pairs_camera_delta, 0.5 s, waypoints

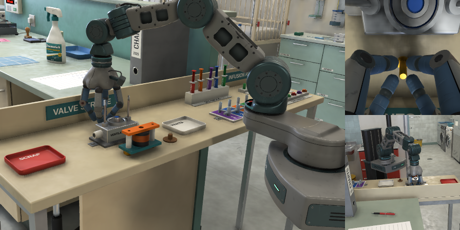R -220 3 1165, -6 94 33, -100 -6 -2, 24, tips 0 -22 157, 21 0 157, 0 22 158, -22 0 157. Base. Camera 439, 6 -94 -33

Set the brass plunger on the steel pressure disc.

position x=-1 y=+5 z=+1 rotation rx=+0.0 ry=-0.1 rz=+0.0 grip=-18 thumb thumb_x=+0 thumb_y=+10 thumb_z=+0 index index_x=-9 index_y=+0 index_z=+0 middle middle_x=+0 middle_y=-9 middle_z=+0 ring ring_x=+9 ring_y=+0 ring_z=+0 | base forward=+0 left=+0 turn_left=+0.0
